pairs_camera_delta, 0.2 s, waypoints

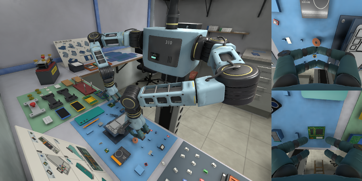R -147 74 826, 8 80 60, -78 -32 54, 37, tips 19 -27 111, 19 26 111, -19 26 111, -19 -26 111. L 4 199 572, 8 80 60, -77 -33 55, 0, tips 19 8 109, 19 -8 110, -19 -6 107, -19 6 107. Base. Camera 506, 0 -86 -52

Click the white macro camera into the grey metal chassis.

R: position x=+0 y=+0 z=+0 rotation rx=+0.0 ry=+0.0 rz=+0.0 grip=-1 thumb thumb_x=+0 thumb_y=+0 thumb_z=+0 index index_x=+0 index_y=+0 index_z=+0 middle middle_x=+0 middle_y=+0 middle_z=+0 ring ring_x=+0 ring_y=+0 ring_z=+0 | L: position x=-52 y=-34 z=+24 rotation rx=+0.0 ry=+1.9 rz=+1.2 thumb thumb_x=+0 thumb_y=-5 thumb_z=-4 index index_x=+0 index_y=+8 index_z=-7 middle middle_x=+0 middle_y=+6 middle_z=-4 ring ring_x=+0 ring_y=-6 ring_z=-4 | base forward=+0 left=+0 turn_left=+0.0
